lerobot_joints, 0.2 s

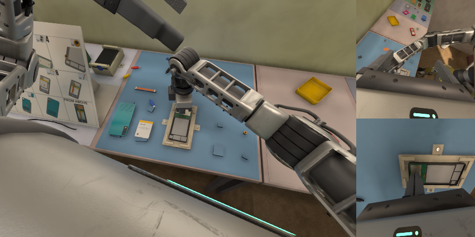R joints 53 -13 -73 64 -133 93 135, 395 127 28, 0 0 -100, -91 -41 0, 1. L joints 47 48 -9 135 -73 88 6, 318 117 380, 18 -78 -60, -94 -31 13, 110. Torso joints 456. Base. Head 22 60. Camera 101 25 502, 46 19 -87, 38 -93 0
{"right_j1.pos": 52.9, "right_j2.pos": -12.6, "right_j3.pos": -73.3, "right_j4.pos": 64.2, "right_j5.pos": -133.5, "right_j6.pos": 93.5, "right_j7.pos": 135.4, "right_grip.pos": 1, "left_j1.pos": 47.4, "left_j2.pos": 48.5, "left_j3.pos": -8.8, "left_j4.pos": 134.9, "left_j5.pos": -73.3, "left_j6.pos": 88.0, "left_j7.pos": 6.2, "left_grip.pos": 100, "t1.pos": 455.9, "forward.pos": 0.0, "left.pos": 0.0, "turn_left.pos": 0.0, "pan.pos": 22.0, "tilt.pos": 60.0}

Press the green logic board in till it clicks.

{"right_j1.pos": 51.7, "right_j2.pos": -12.6, "right_j3.pos": -74.2, "right_j4.pos": 62.1, "right_j5.pos": -133.9, "right_j6.pos": 91.5, "right_j7.pos": 134.5, "right_grip.pos": 0, "left_j1.pos": 47.3, "left_j2.pos": 48.4, "left_j3.pos": -8.8, "left_j4.pos": 134.5, "left_j5.pos": -73.3, "left_j6.pos": 88.1, "left_j7.pos": 5.8, "left_grip.pos": 100, "t1.pos": 455.3, "forward.pos": -0.2, "left.pos": 0.0, "turn_left.pos": 0.0, "pan.pos": 21.9, "tilt.pos": 59.9}
